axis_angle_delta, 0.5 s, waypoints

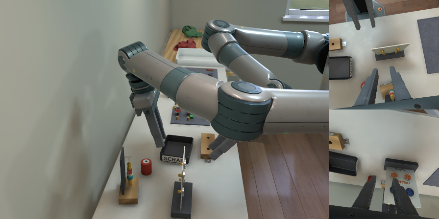R 490 137 155, 61 0 -79, 0 100 0, 40. L 652 178 212, -27 0 -96, 1 100 0, 30. Base. Camera 557 960 722, 9 -88 -46, -99 -11 1

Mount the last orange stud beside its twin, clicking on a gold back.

right position: -0.2 -0.3 0.5; rotation: -0.12 0.99 0.02 1.8
left position: 0.2 0.1 1.0; rotation: -0.24 -0.96 0.12 0.6
base: 0.0 0.0 0.0
